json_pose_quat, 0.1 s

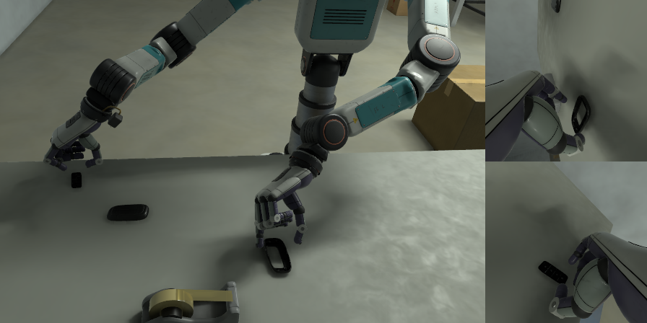R 373 -670 23, 4 1 -100, 21 -98 0, 18, tips 17 22 104, 17 74 105, 6 37 87, -9 32 79, -18 33 70. L 619 -262 33, 67 4 -74, -7 100 0, 35, tips 15 -10 122, 15 -84 123, 6 -36 87, -9 -31 79, -19 -32 71. Camera 1108 -427 583, -79 14 -59, 13 99 6
{"right": {"position": [0.373, -0.670, 0.023], "rotation": [0.005, -0.994, -0.104, -0.022], "gripper": 0.018, "thumb": [0.017, 0.022, 0.104], "index": [0.017, 0.074, 0.105], "middle": [0.006, 0.037, 0.087], "ring": [-0.009, 0.032, 0.079], "little": [-0.018, 0.033, 0.070]}, "left": {"position": [0.619, -0.262, 0.033], "rotation": [0.359, -0.032, 0.933, 0.011], "gripper": 0.035, "thumb": [0.015, -0.010, 0.122], "index": [0.015, -0.084, 0.123], "middle": [0.006, -0.036, 0.087], "ring": [-0.009, -0.031, 0.079], "little": [-0.019, -0.032, 0.071]}}

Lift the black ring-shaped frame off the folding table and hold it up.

{"right": {"position": [0.378, -0.676, 0.003], "rotation": [0.003, -0.994, -0.105, -0.024], "index": [0.017, 0.073, 0.105], "ring": [-0.009, 0.031, 0.078], "little": [-0.018, 0.032, 0.070]}, "left": {"position": [0.619, -0.263, 0.018], "rotation": [0.379, -0.033, 0.925, 0.012], "gripper": 0.034, "thumb": [0.015, -0.011, 0.122], "ring": [-0.009, -0.031, 0.078], "little": [-0.017, -0.033, 0.071]}}
